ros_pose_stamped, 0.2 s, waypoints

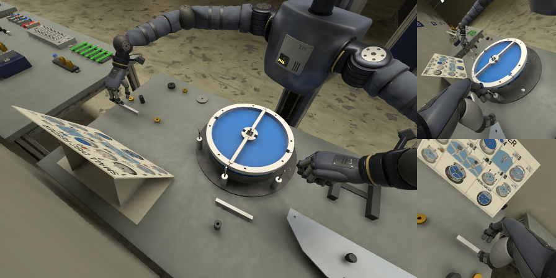R 705 -397 68, -1 0 -100, 92 38 -1, 24, tips 15 27 124, 23 66 126, 6 66 126, -10 40 66, -21 39 60. L 441 350 173, 0 0 -100, -26 97 0, 32, tips 15 -23 124, 24 -70 125, 6 -70 125, -10 -40 66, -22 -40 59. Base. Camera 812 346 641, -38 -47 -80, -79 61 1
right_pose: {position: {x: 0.7045, y: -0.3971, z: 0.0676}, orientation: {x: -0.555, y: -0.832, z: 0.003, w: 0.003}}
right_gripper: {position: 0.0238}
right_thumb: {thumb_x: 0.0151, thumb_y: 0.0273, thumb_z: 0.1243}
right_index: {index_x: 0.0234, index_y: 0.0660, index_z: 0.1256}
right_middle: {middle_x: 0.0061, middle_y: 0.0661, middle_z: 0.1257}
right_ring: {ring_x: -0.0098, ring_y: 0.0403, ring_z: 0.0659}
right_little: {little_x: -0.0210, little_y: 0.0392, little_z: 0.0598}
left_pose: {position: {x: 0.4408, y: 0.3500, z: 0.1725}, orientation: {x: 0.130, y: -0.992, z: 0.001, w: 0.001}}
left_gripper: {position: 0.0316}
left_thumb: {thumb_x: 0.0148, thumb_y: -0.0233, thumb_z: 0.1240}
left_index: {index_x: 0.0240, index_y: -0.0698, index_z: 0.1250}
left_middle: {middle_x: 0.0063, middle_y: -0.0701, middle_z: 0.1251}
left_ring: {ring_x: -0.0098, ring_y: -0.0404, ring_z: 0.0662}
left_little: {little_x: -0.0217, little_y: -0.0395, little_z: 0.0593}
base: {forward: 0.0000, left: 0.0000, turn_left: 0.000}

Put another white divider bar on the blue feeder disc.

right_pose: {position: {x: 0.7054, y: -0.3984, z: 0.0544}, orientation: {x: -0.570, y: -0.822, z: 0.001, w: -0.001}}
right_gripper: {position: 0.0240}
right_thumb: {thumb_x: 0.0153, thumb_y: 0.0274, thumb_z: 0.1243}
right_middle: {middle_x: 0.0061, middle_y: 0.0662, middle_z: 0.1257}
right_little: {little_x: -0.0207, little_y: 0.0393, little_z: 0.0599}
left_pose: {position: {x: 0.4405, y: 0.3503, z: 0.1726}, orientation: {x: 0.130, y: -0.992, z: 0.001, w: 0.001}}
left_gripper: {position: 0.0317}
left_thumb: {thumb_x: 0.0150, thumb_y: -0.0239, thumb_z: 0.1240}
left_index: {index_x: 0.0239, index_y: -0.0692, index_z: 0.1250}
left_middle: {middle_x: 0.0062, middle_y: -0.0695, middle_z: 0.1245}
left_ring: {ring_x: -0.0098, ring_y: -0.0404, ring_z: 0.0663}
left_little: {little_x: -0.0215, little_y: -0.0395, little_z: 0.0593}
